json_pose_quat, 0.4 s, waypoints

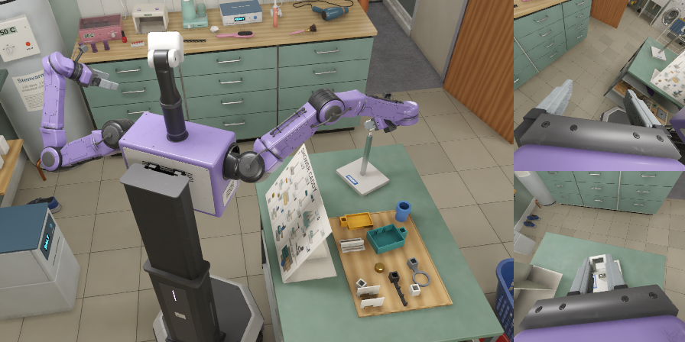R 551 -536 289, 43 56 -71, 79 -61 0, 25. L 316 453 419, 61 -50 -62, -57 -82 10, 94. Base. Camera -881 -658 1419, 65 28 -70, 36 -93 -3
{"right": {"position": [0.551, -0.536, 0.289], "rotation": [0.168, -0.828, -0.410, -0.344], "gripper": 0.025}, "left": {"position": [0.316, 0.453, 0.419], "rotation": [0.173, 0.864, -0.247, 0.402], "gripper": 0.094}, "base": [0.000, 0.000, 0.000]}

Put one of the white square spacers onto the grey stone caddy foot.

{"right": {"position": [0.543, -0.542, 0.135], "rotation": [0.171, -0.828, -0.411, -0.342], "gripper": 0.000}, "left": {"position": [0.316, 0.452, 0.419]}}
